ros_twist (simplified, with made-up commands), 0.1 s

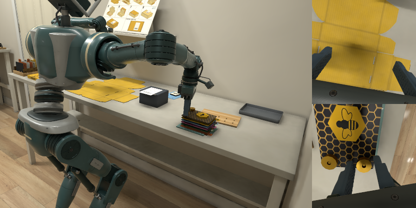R 267 -478 874, -1 0 -100, -94 -35 1, 34. L 400 139 1006, 38 1 -92, 3 -100 0, 110. Base. Camera -566 -916 1251, 76 55 -35, 60 -80 5

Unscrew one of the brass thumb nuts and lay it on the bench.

right_twist: {linear: {x: 0.001, y: -0.005, z: 0.002}, angular: {x: 0.02, y: -0.01, z: -2.24}}
right_gripper: {position: 0.034}
left_twist: {linear: {x: 0.000, y: 0.000, z: 0.000}, angular: {x: 0.00, y: 0.00, z: 0.00}}
left_gripper: {position: 0.110}
cmd_vel: {linear: {x: 0.000, y: 0.000}, angular: {z: 0.00}}
